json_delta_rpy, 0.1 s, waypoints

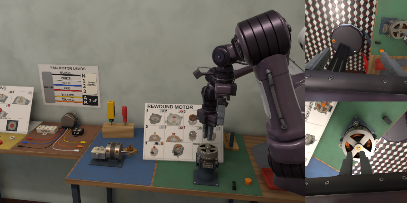R 464 -177 1021, 0 0 -100, -94 33 0, 15. L 342 23 1227, 0 0 -100, 41 -91 0, 110. Base. Camera 20 895 1606, 54 -77 -35, -82 -57 0

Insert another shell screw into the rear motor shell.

{"right": {"position": {"x": -19.2, "y": -97.9, "z": -28.6}, "rotation": {"roll": 0.0, "pitch": 0.4, "yaw": -3.0}, "grip": 0.16}, "left": {"position": {"x": 0.7, "y": -2.1, "z": -0.3}, "rotation": {"roll": 0.2, "pitch": 0.0, "yaw": -0.6}}, "base": {"forward": -0.1, "left": -0.4, "turn_left": 0.0}}
